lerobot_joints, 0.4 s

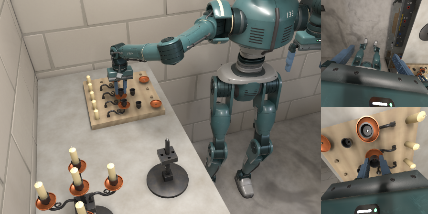R joints 92 40 107 101 96 69 -154, 74 -652 967, 2 -7 -100, 21 -98 7, 28. L joints 117 13 -89 85 -64 99 -105, 417 -4 1257, 0 0 -100, 0 -100 0, 110. Torso joints 494. Base. Camera 1214 -563 1780, -77 7 -63, 10 99 -2
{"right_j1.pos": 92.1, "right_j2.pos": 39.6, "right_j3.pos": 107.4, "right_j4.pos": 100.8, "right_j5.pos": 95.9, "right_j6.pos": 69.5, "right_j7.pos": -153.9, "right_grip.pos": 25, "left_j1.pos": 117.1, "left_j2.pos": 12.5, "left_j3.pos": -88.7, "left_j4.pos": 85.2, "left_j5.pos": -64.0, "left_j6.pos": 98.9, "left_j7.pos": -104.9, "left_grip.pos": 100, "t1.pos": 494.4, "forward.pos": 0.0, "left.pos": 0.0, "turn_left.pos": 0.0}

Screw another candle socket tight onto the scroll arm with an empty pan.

{"right_j1.pos": 91.3, "right_j2.pos": 40.1, "right_j3.pos": 109.0, "right_j4.pos": 99.9, "right_j5.pos": 96.1, "right_j6.pos": 68.6, "right_j7.pos": -153.9, "right_grip.pos": 0, "left_j1.pos": 117.1, "left_j2.pos": 12.4, "left_j3.pos": -88.7, "left_j4.pos": 85.1, "left_j5.pos": -64.0, "left_j6.pos": 99.0, "left_j7.pos": -104.9, "left_grip.pos": 100, "t1.pos": 494.5, "forward.pos": 0.0, "left.pos": 0.0, "turn_left.pos": 0.0}
